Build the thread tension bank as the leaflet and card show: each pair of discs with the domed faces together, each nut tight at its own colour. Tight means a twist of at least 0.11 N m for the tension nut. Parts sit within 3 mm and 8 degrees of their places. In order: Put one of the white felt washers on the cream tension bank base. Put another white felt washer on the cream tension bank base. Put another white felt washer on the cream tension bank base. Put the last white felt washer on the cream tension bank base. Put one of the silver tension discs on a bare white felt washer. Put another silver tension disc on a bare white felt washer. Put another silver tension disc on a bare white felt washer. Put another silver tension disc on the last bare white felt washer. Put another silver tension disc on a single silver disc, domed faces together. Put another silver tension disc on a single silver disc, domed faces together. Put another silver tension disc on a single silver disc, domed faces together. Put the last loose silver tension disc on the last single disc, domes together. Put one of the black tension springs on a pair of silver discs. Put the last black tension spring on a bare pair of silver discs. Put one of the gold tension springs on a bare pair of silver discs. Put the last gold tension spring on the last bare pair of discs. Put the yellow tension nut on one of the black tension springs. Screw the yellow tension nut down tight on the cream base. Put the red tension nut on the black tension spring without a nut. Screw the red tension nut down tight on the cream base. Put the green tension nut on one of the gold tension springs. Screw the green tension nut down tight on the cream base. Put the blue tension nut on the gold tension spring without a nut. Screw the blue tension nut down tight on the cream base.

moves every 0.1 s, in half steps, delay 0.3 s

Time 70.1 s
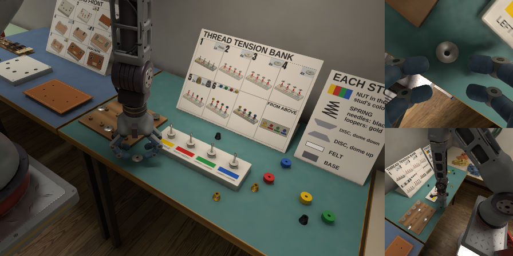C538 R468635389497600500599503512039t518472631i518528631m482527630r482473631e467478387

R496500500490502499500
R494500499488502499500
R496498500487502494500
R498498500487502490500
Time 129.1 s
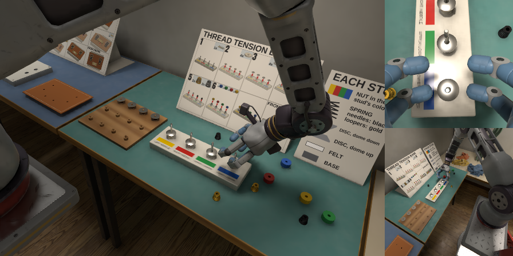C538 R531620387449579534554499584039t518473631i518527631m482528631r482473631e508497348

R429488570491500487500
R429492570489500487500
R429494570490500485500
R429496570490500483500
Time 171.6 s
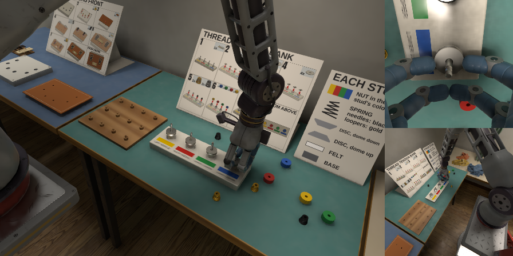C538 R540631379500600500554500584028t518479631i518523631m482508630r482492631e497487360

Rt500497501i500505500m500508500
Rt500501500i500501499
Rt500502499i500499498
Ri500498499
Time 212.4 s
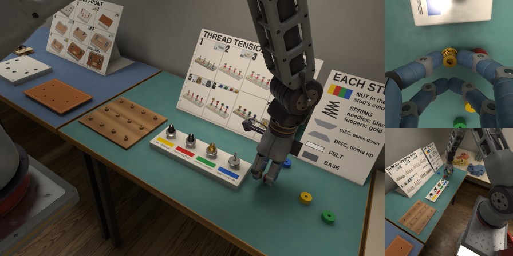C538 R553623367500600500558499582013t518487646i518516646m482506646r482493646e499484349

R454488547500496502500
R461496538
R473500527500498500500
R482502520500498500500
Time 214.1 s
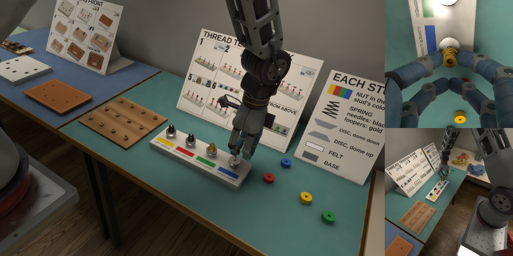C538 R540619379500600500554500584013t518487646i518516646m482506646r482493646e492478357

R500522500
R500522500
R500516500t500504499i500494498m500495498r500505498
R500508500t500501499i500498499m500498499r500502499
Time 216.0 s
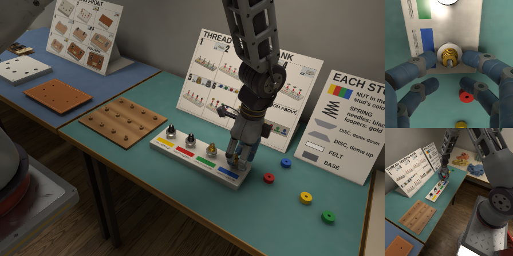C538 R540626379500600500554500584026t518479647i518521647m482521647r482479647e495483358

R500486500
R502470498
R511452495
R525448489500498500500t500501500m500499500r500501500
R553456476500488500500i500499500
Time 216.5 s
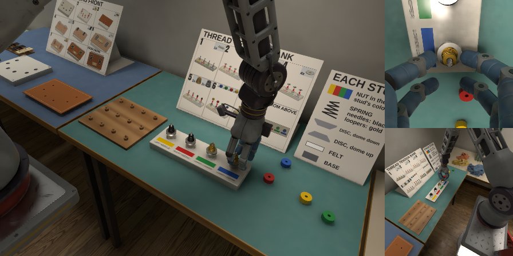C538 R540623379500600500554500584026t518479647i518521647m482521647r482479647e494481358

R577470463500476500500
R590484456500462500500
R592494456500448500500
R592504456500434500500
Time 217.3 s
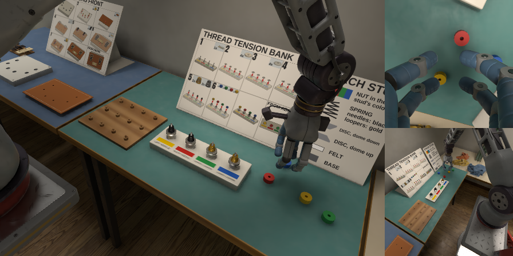C538 R572615364500600500496500600024t518480647i518520646m482520647r482480647e503488346

R534550484500440498500
R517544492500454498500
R506532497500468500500
R502516500500484500500
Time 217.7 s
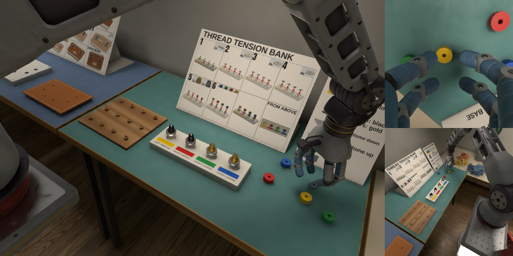C538 R582623360500600500454500589024t518480647i518520646m482520647r482480647e511501343

hold
hold
hold
R496518500
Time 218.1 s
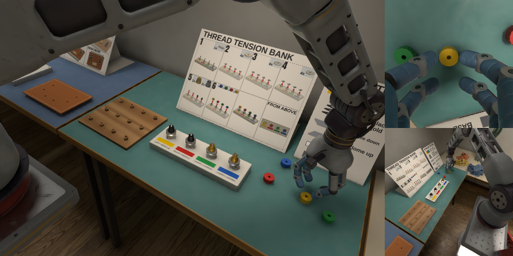C538 R583628359500600500441500581024t518480647i518520646m482520647r482480647e512505343

R494534497500498500500
R494542497
R498538498
R500534500
R502526500
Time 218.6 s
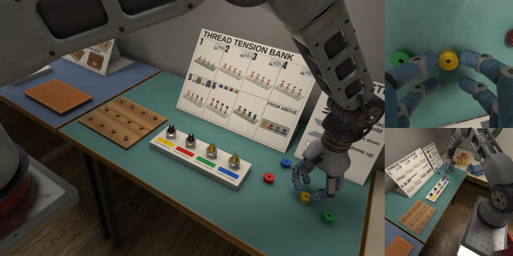C538 R582632359500600500440500580024t518480647i518520646m482520647r482480647e513508344

R500514500
R500506500
hold
Rt500502500i500499500m500497500r500502500
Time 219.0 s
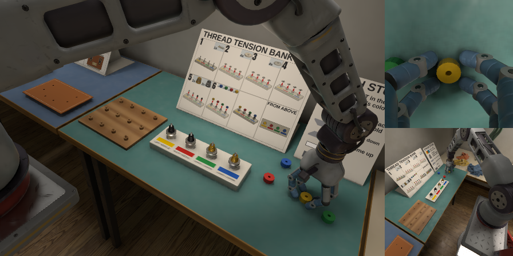C538 R582639359500600500440500580024t518480647i518520646m482520647r482480647e515512344

Rt500505500i500495500m500494500r500505500
Rt500505500r500505500
Rt500505500i500495500m500494500r500505500
Rt500505500i500495500m500494500r500505500
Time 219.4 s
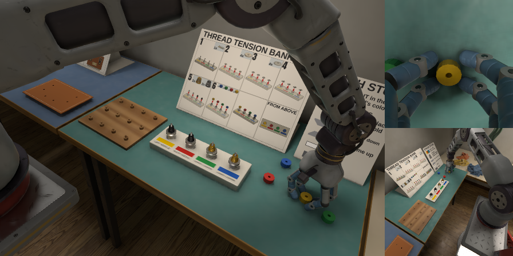C538 R582639359500600500440500580021t518482647i518519646m482518647r482482647e515512344

Rt500505500i500495500m500494500r500505500
Rt500505500i500495500m500494500r500505500
Rt500501500i500495500m500498499r500505500
Ri500498500r500501500
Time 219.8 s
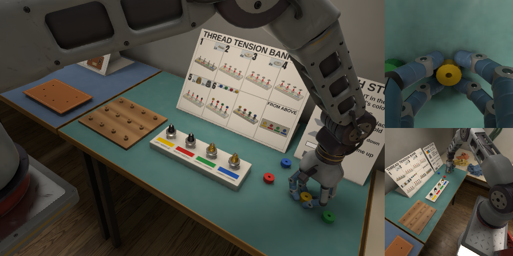C538 R582639359500600500440500580007t518489647i518512647m482510647r482488647e515512344

Rt500504498i500495498m500493497r500505498
Rt500507497i500494497m500491496r500507496
Rm500491497r500507497
Rt500505498
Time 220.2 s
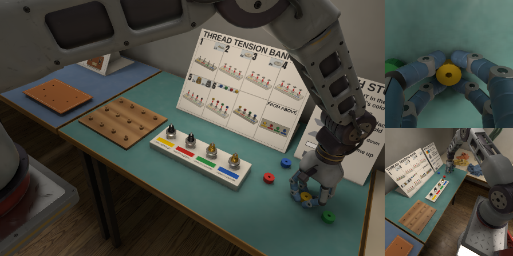C538 R582639359500600500440500580005t519489647i518510647m482510647r482490647e515512344

hold
hold
R500492500i500496498
R500482500
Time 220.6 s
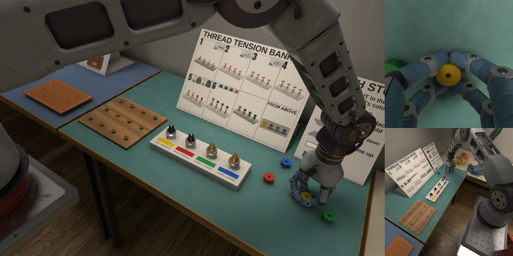C538 R582639359500600500440500580000t519492646i518508646m482506646r482492646e515512344

R498468502
R496456504
R487438509500492500500
R472428515500482500500
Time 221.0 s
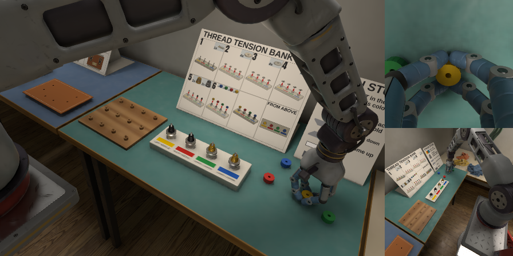C538 R582635359500600500440500580000t519493646i518508645m482506646r482492646e514509344

R455430527500472500500
R438444535500464500500
R424460544500462502500
R418472547500462502500
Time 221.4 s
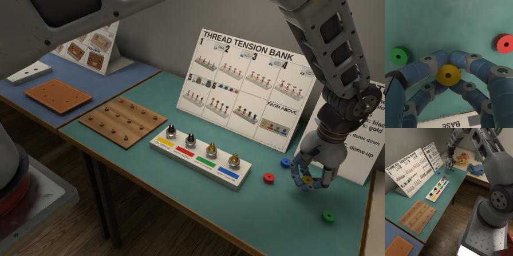C538 R576622362500600500431500573000t519493646i518508645m482506646r482492646e508496345

R416486551500462502500
R416494551500462500500
R416498549502462500500
R414498548502462502500
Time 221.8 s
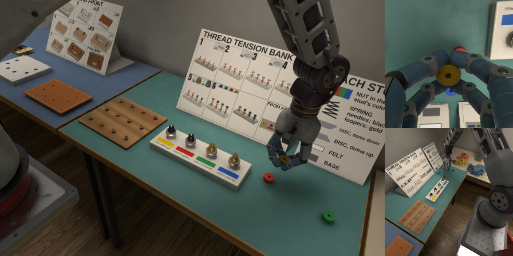C538 R557615373500600500412500548000t519493646i518508645m482506646r482492646e499484351

R414500548500462502500
R416500551500462500500
R416498551500462500500
R414500550500462502500
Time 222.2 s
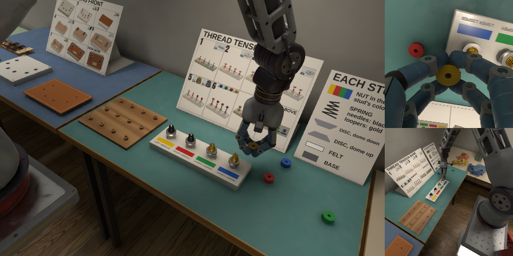C538 R541615382500600500403500525000t519493646i518508645m482506646r482492646e490477358

R414500550500462502500
R416500549500462500500
R414500548500462500500
R416500549502462502500
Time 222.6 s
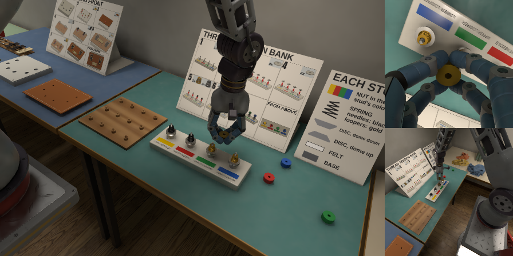C538 R521615394500600500400500493000t519493646i518508645m482506646r482492646e481472365

R416500549502462502500
R420500547500464500500
R431500540500462500500
R444500532500464502500
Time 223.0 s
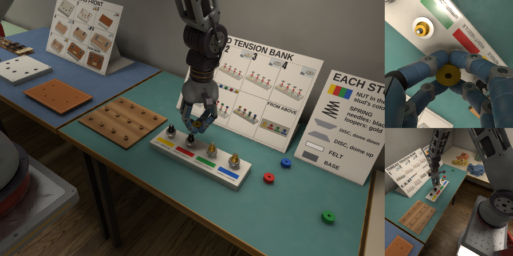C538 R505615403500600500405500469000t519493646i518508645m482506646r482492646e472469373

R461500524500468502500
R474500517502476500500
R487500507502486500500
hold
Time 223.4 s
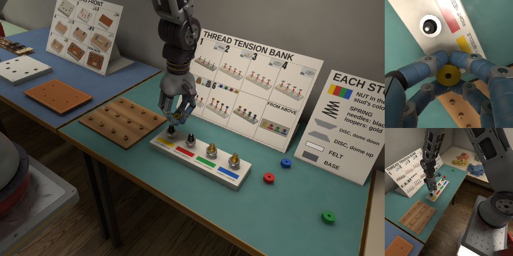C538 R492615411500600499417500444000t519493646i518508645m482506646r482492646e465468378

R500500500
hold
R500502500
R500510502
R500518504
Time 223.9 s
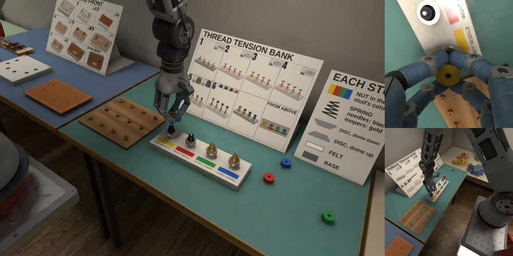C538 R491615411500600500419500441000t519493646i518508645m482506646r482492646e464468379

R500518504
R500514502
R500512502
R500510500
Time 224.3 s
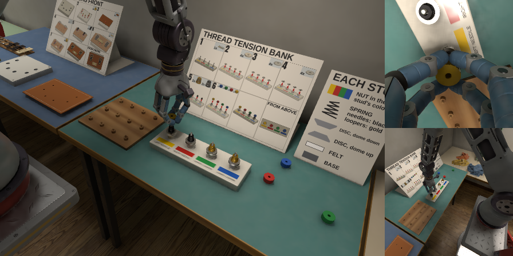C538 R491618412500600500419500441000t519493646i518508645m482506646r482492646e465470380

R500508500
R502508500
R502508500
R500506500500508500500
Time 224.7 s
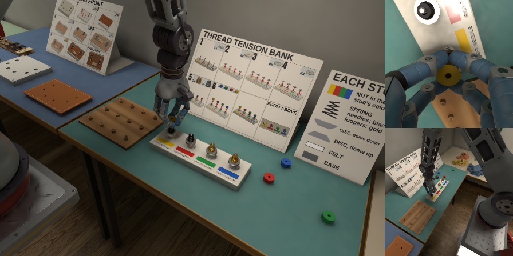C538 R491620412500600500419500441000t519493646i518508645m482506646r482492646e465472382

R500502500500550500500
R500502500498594500500
R500502500498618500500
R500502500500622500500
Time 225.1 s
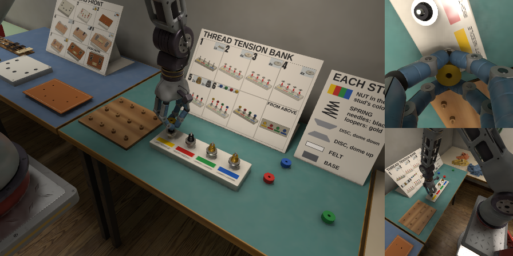C538 R491621412500600500412500453000t519493645i518509645m482506646r482492646e466472382

R500502500500622500500
R500502500498622500500
R500502500498622500500
R500502500498622500500
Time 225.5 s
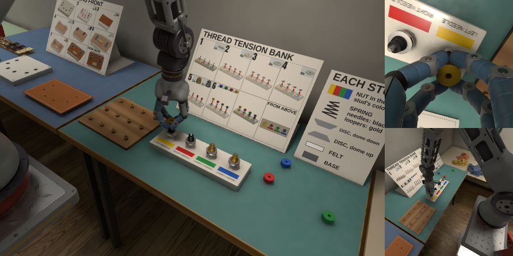C538 R491621412500600501407499537000t519493646i518509645m482506646r482492646e466472382

R500502500500622500500
R500502500500624500500
R500500500498624500500
R500502500498622500500
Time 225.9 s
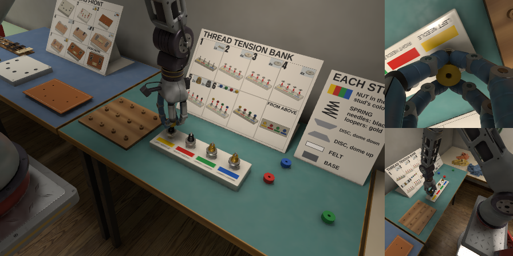C538 R491621412500600500470500595000t519493646i518508645m482506646r482492646e466472382

R500502500500622500500
R500500500500622500500
R500500502500622500500
R500502502500622500500
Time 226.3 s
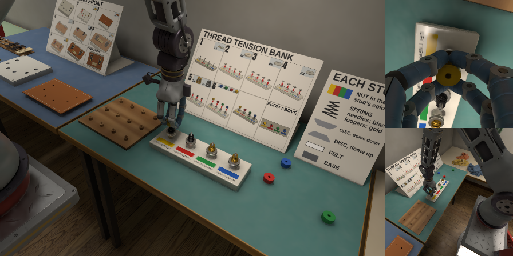C538 R491621412500600500564500577000t519493646i518508645m482506646r482492646e466472382

R500502502500624498500
R500500502498624498500
R500500502500622500500
R500500502500622500500
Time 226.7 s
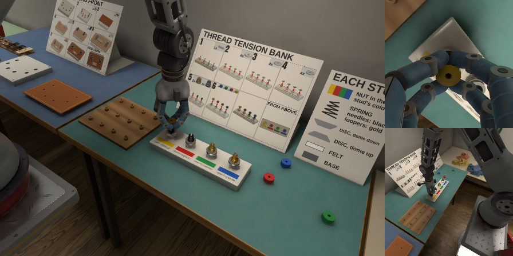C538 R491621412500600500600500509000t519493646i518508645m482506646r482492646e466472382

R500500502500622500500
R500500502500622498500
R500500502500622498500
R500500502498622500500
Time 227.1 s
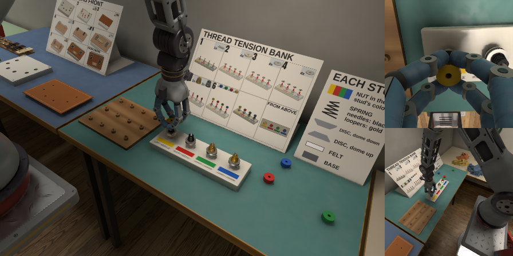C538 R491621412500600500570500428000t519493645i518509645m482506646r482492646e466472382

R502500502498624500500
R502500502500616500500
R502500502500574498500
hold
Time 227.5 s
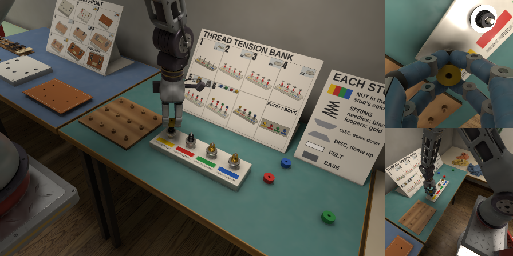C538 R491621412500600499478499403000t519493645i518509645m482506646r482493646e466473382

R500500502500504500500
hold
hold
hold
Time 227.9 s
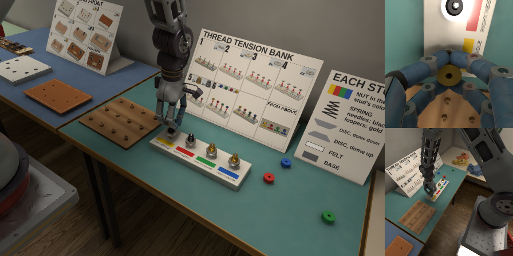C538 R491621412500600500456500410000t519493645i518509645m482506646r482493646e466473382

R502500500500498500500t499499500i500498500m500498499r500501499
Rt499494501i500504501m500505500r500495500
R502500502500488500500t499490501i500508501m500510501r500491501
R500500502500448500500t499491501i500508501m500511501r500491501
R500500500500406500500i500507501m500510501r500493501
R500500498502382500500m500505500r500497500
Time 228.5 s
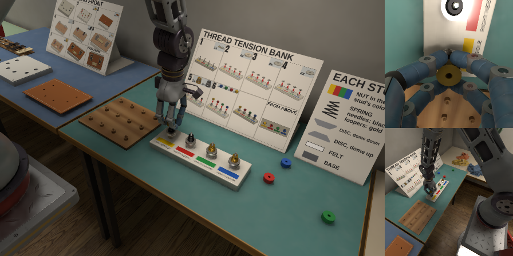C538 R491621412500600500460500409008t519488646i518512646m482510646r482489646e466473382

R500500500502378500500i500501500m500501500
R500500500502378500500m500499500
R500500500500378500500i500499500r500501500
R500500498500378500500m500499500
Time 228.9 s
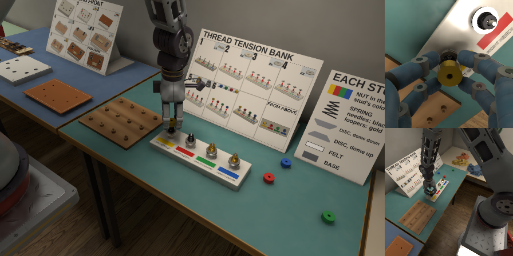C538 R491621412500600500545500411019t518483647i518518647m482518647r482483647e466472382

R500500500500378502500
R500500500500378502500
R500500500502378500500
R500500500502378500500
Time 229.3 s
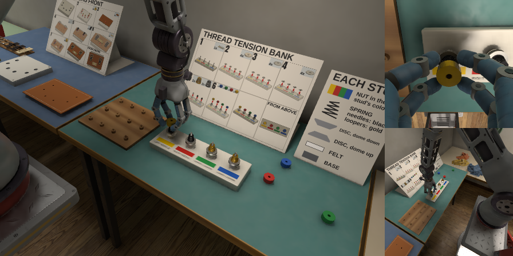C538 R491621412500600500595500468018t518483647i518517647m482517647r482483647e466472382

R500500500500378500500
R500500500500376500500
R500500500500376502500
R500500500500378502500
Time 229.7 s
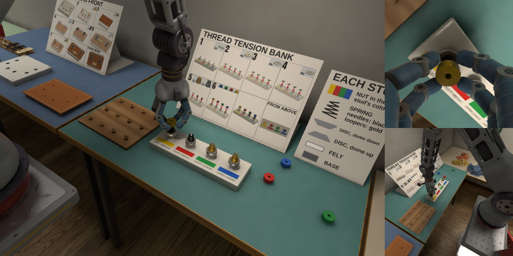C538 R491621412501600500578500562018t518483647i518517647m482517647r482483647e466472382

R500500500502378500500
R500498500502378500500
R500500500500378500500
R500500500500378500500
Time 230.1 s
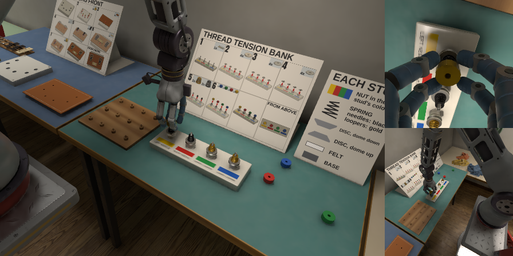C538 R491621412500600500511500599018t518483647i518517647m482517647r482483647e466472382

R500500500500378500500
R500500500500378500500
R500500500500378500500
R500500500500378502500
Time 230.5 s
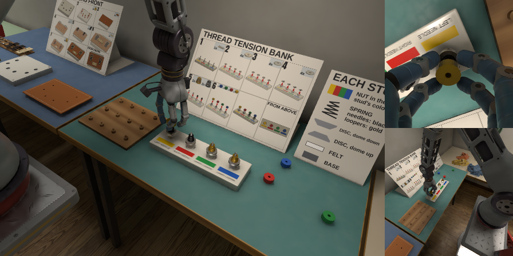C538 R491621412500600500430500572018t518483647i518517647m482517647r482483647e466472382

R500500500500378502500t500502500i500498500m500498500r500502500
R500500500502376500500t500505500i500494500m500494500r500505500
R500498500502384500500
R500500500500428500500t500505500i500494500m500494500r500505500
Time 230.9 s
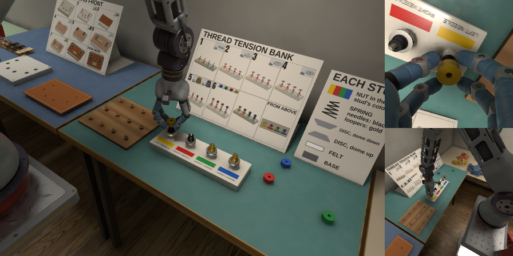C538 R491621412500600500400500491018t518483647i518517647m482517647r482484647e466472382

R500500500500472500500t500505500i500494500m500494500r500505500
Rt500505500i500499500m500494500r500505500
Rt500506500i500500499m500494500r500501500
R500500502500510500500t500504499i500497499m500496499r500502499
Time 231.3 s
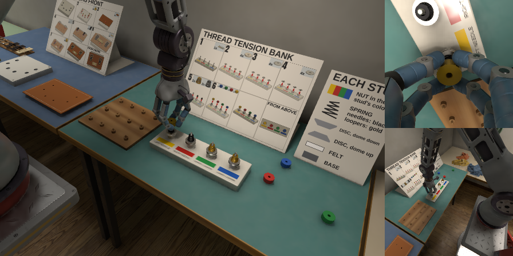C538 R491621412500600500420500440006t518489647i518511648m482510647r482489647e466472382

R500502500500550500500t500507496i500487495m500489494r500510495
R500504500500594500500t500512493i500479491m500481490r500519491
R500502500498618500500t500515492i500475488m500478488r500522489
R500500502498624500500t499515492i500476487m500477487r500522488
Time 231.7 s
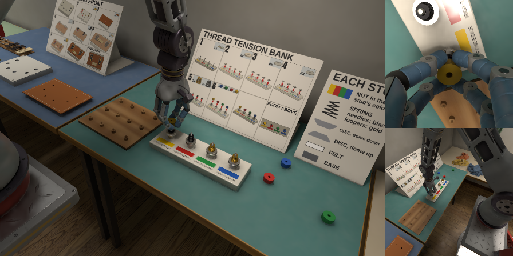C538 R491621412500600500412500452003t519492647i518510647m482508647r482491646e466472382

R502500502498624500500i500477488r500521489
R502500500500622498500t499514493
R502500500500622498500m500478488
R500500500500622500500
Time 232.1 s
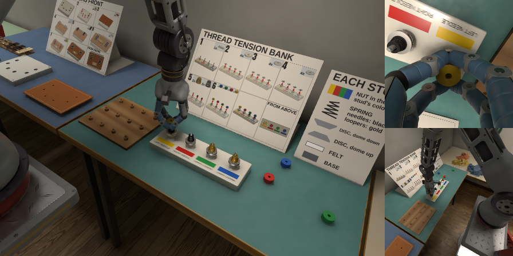C538 R491621412499600500407500536000t519494645i518506646m482506646r482494645e466473382

R500500500498624500500
R500500500498624500500
R500500500500622500500
R500500500500622500500
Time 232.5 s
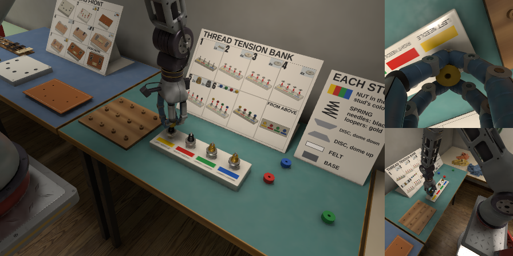C538 R491621412500600500470500595000t520495645i518506646m482506646r482494645e466473382

R500500500498624500500
R500500500498624500500
R498500500500622500500
R498500500500622498500
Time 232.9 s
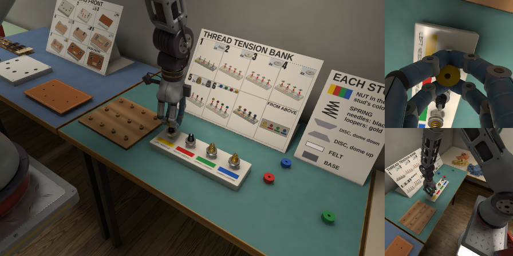C538 R491622412500600500555500583000t520495645i518506646m482506646r482494645e466473382

R498500500500624498500
R498500502500624500500
R500500502500622500500
R500500502498622500500
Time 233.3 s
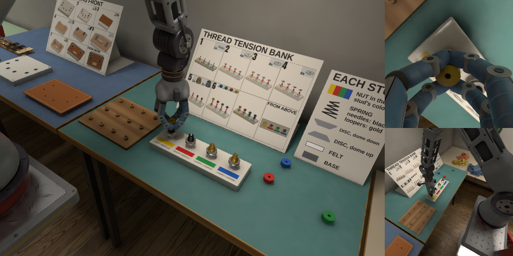C538 R491622412501600500600499509000t520495645i518506646m482506646r482494645e466473382

R500500502500624500500
R500500502500624500500
R500500504500624500500
R500500504498622500500i500478488
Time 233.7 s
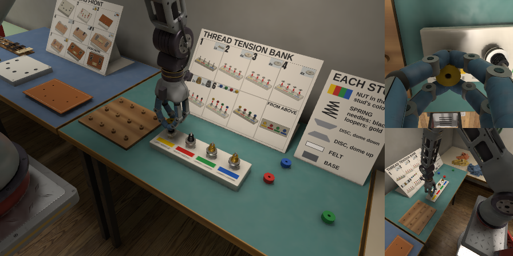C538 R491622412500600500561500421000t520495645i518506646m482506646r482494645e466473382

R500500504498622498500t499507496i500485492m500485492r500513493
R500500502500614498500t499496500i500500498m500500498r500500499
R502500502500574500500t499489501i500509500m500510500r500490501
R502500502500530500500t499488502i500511501m500511501r500489502
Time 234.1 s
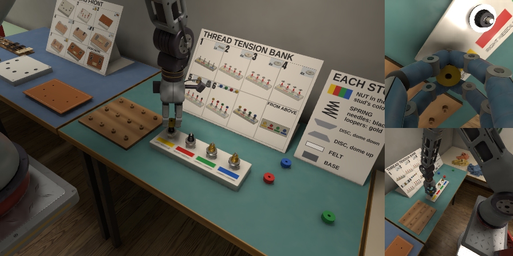C538 R491622412500600499487499401000t520495645i518506646m482506646r482494645e466473382

Rt499489502i500511501m500512501r500488502
Rt499496501i500508501m500508501r500494501
R500500500500490500500i500502500m500502500r500498500
R500500500500450500500t500501500i500499500m500499500r500501500
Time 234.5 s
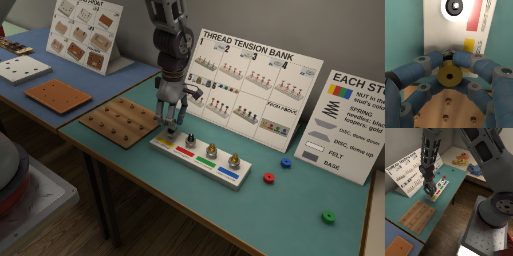C538 R491622412500600500455500411017t519483647i518516646m482516647r482484647e466473382

R500500500502404500500i500498500m500498500
R500500502502382500500
R500500500500378500500i500499500m500499500
R500500500500378500500
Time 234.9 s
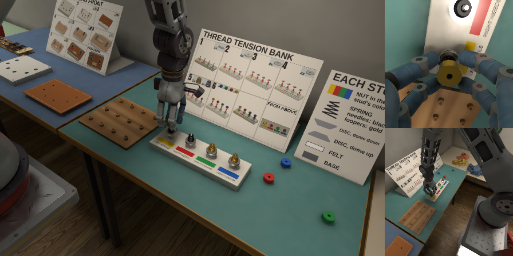C538 R491622412500600500489500401020t518482647i518518647m482518647r482482647e466473382

R500500500500376502500
R500500500500376502500
R500500500502378500500
R500500500502378500500
